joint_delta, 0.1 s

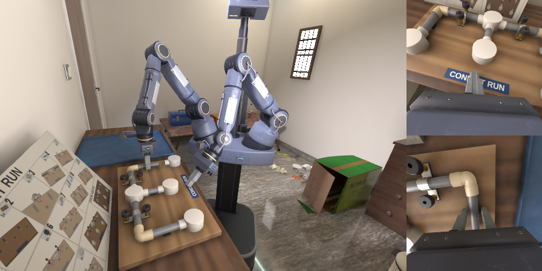R joints 28 24 5 116 -35 37 -122, 372 -356 39, 0 0 -100, -81 -58 0, 33. L joints -62 63 -32 113 -26 -25 33, 449 -131 35, 51 -47 -72, -67 -74 1, 0. Torso joints 532. Base. Camera 1032 40 478, -91 -19 -36, -22 97 4

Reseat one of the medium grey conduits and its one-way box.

R501499501499502502498467 L511511511497489525505500 T499 B500500500
